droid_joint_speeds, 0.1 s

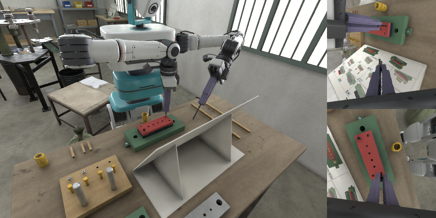R joints 106 11 -94 111 -76 84 -151, 318 20 111, 1 0 -100, -94 34 -1, 9. L joints 101 74 -93 129 107 -50 77, 417 133 175, 30 -64 -71, -29 64 -71, 4. Torso joints 309. Base. Camera 854 -282 539, -72 39 -58, 45 89 4

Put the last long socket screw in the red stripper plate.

[-0.01, 0.01, -0.02, 0.02, -0.02, -0.02, 0.01, 1.00, 0.00, 0.01, 0.00, 0.00, 0.00, 0.00, -0.01, 1.00, 0.000, 0.000, 0.000, 0.00]
